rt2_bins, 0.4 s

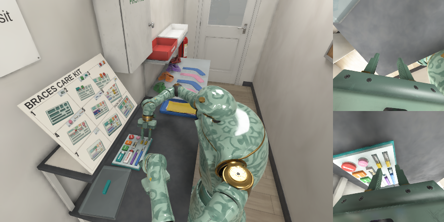R 470 -237 57, 13 42 -90, -95 31 1, 36. L 409 170 124, -2 -2 -100, -88 -47 2, 50. Base. Camera 400 583 887, -6 -80 -60, -100 7 0

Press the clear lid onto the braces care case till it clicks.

0 147 165 135 151 119 134 171 128 128 128 128 128 128 139 128 128 128
